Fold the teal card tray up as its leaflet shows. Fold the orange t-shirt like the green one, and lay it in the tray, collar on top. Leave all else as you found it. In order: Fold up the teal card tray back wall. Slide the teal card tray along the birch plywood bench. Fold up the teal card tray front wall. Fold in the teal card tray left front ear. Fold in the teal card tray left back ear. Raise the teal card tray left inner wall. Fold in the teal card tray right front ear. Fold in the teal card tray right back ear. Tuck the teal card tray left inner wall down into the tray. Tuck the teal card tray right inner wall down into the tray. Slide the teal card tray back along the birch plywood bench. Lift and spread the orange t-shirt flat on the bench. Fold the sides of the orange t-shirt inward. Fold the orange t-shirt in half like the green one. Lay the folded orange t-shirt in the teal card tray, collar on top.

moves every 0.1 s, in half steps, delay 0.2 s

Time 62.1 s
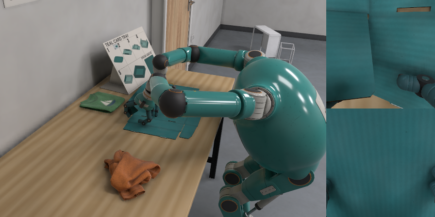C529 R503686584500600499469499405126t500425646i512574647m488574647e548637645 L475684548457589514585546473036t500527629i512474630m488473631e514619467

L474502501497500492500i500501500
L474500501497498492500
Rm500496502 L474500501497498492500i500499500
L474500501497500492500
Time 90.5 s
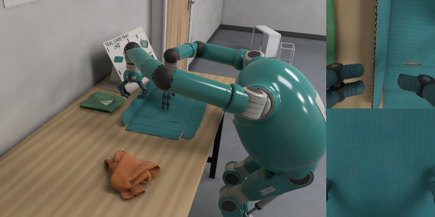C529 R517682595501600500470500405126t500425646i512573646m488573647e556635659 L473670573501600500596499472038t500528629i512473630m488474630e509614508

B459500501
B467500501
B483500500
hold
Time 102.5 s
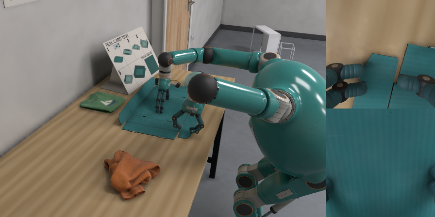C529 R509686592500600499471499404126t500426646i512573647m488573647e566637642 L533684527483598488402484515036t500528630i512474631m488476630e535603463

Rt500503501 L494492503495500491500
Rm500497502 L492494503495500489500
Ri500499501 L491494505495500489500
Rt500502501 L492496503495500489500
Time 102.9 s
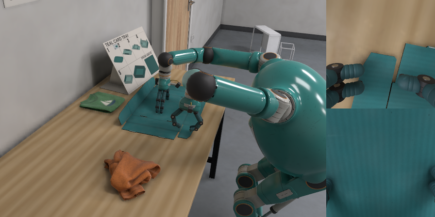C529 R509686592500600499471499404126t500426646i512573647m488573647e566637642 L532682528489598484402491516037t500528629i512474631m488473630e535602466

Ri500499500m500497501 L492496503496500487500
Rt500502500 L490496503496500485500
Rt500501500 L490496503496500485500
L490498503496500487500
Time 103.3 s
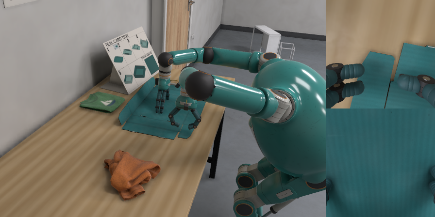C529 R509686592500600499471499404126t500426646i512573647m488574647e566637642 L530681528498598481401501516038t500528629i512474631m488473630e534602468

L490498503498502488500
Ri500500501 L492498503e499498508
L496500501498500498500e501492506
hold
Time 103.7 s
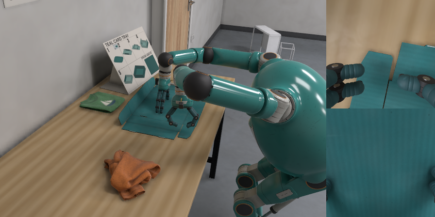C529 R509687592499600499471499404126t500425645i512573647m488574647e566637642 L529680529507597478402511517038t500528629i512474631m488473630e533604469

hold
Ri500500499 L494500501499500494500
Rm500497500 L490500503497500490500
L488500502496500487500
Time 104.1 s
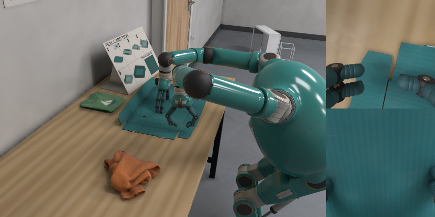C529 R509687592499600499471499404126t500426645i512573647m488574647e566637642 L529680529508597478402511516038t500528629i512474631m488473630e533603470

Rt500502501i500501500m500498501 L490498503496500487500
L489498505496500485500
Rt500503501 L487500504496500485500
L488502502496500487500
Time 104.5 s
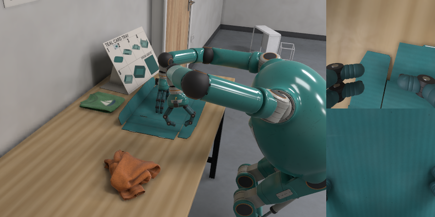C529 R509687592500600499471499404126t500426646i512574646m488574646e566637642 L527679529517595475404521516038t500528629i512474631m488473630e531604473

Rt500503501 L488500502498500488500
Rm500497501 L487500504498500488500
Rt500503502 L489502505496500487500
L494502501497500492500
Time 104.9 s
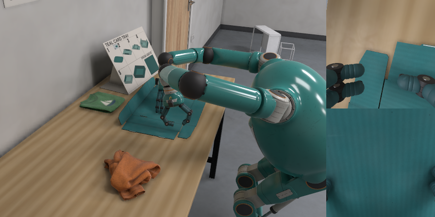C529 R509687592500600499471499404126t500426646i512574647m488574646e566637642 L525679530526592472406531515038t500528629i512474631m488473630e530606476

hold
hold
hold
L498502498506510501500
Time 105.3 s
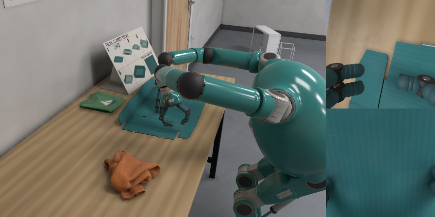C529 R509687592500600500471500404126t500426646i512574647m488574646e566637642 L524679530531591471408536515038t500528629i512474631m488473630e529607478

L501502496514520502500
Rt500502501 L503502494518526502500
L503502494518526502500
Rt500502500 L504502497518524502500
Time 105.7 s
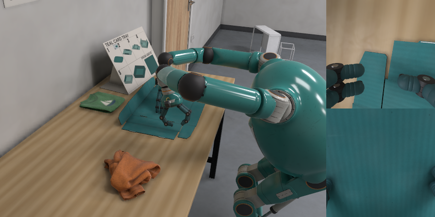C529 R509687592500600500471500404126t500426646i512574647m488574646e566637642 L524680529527593474410534526038t500528629i512474631m488473630e529608476

L503502496518524502500
Rt500501500 L503502494518524500500
L503500494518526500500
L503500494518526502500
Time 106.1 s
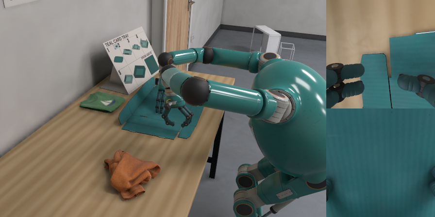C529 R509687592500600499471499404126t500426646i512574647m488574646e566637642 L525680528521596483416527547038t500528629i512474631m488473630e531608469

Rm500497502 L503502494518524502500
L503502494518524502500e517498466
L503502494518524500500
Rt500502501 L503502496518524500500
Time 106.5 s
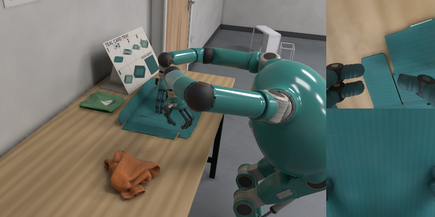C529 R509687592500600499471499404126t500426646i512574647m488574647e566637642 L526680527518598492426518565038t500528629i512474631m488473630e534609462

L503504494518526502500
Rm500497501 L503504496514528504500
L502506498509528505500
L502510500507530505500
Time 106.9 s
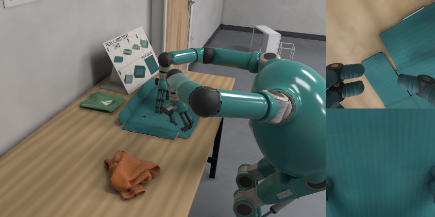C529 R509687592499600499471499404126t500426646i512574647m488574647e566637642 L527680526515599502440507580038t500528629i512474631m488473630e537610455

L502510498507530505500
L502508498507530505500
Rt500503501m500497500 L502508498509530507500
L502508498509530507500
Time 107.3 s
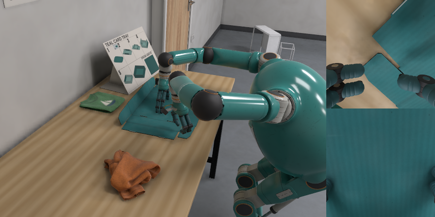C529 R509687592499600499471499404126t500426646i512574647m488574647e566637642 L528682526512599505459500591038t500528629i512474631m488473630e538611452

L500508498507532505500
L500508500507532505500
Rt500503502i500501500 L502510498507530507500e510496487
Rm500497502 L502510498507530507500
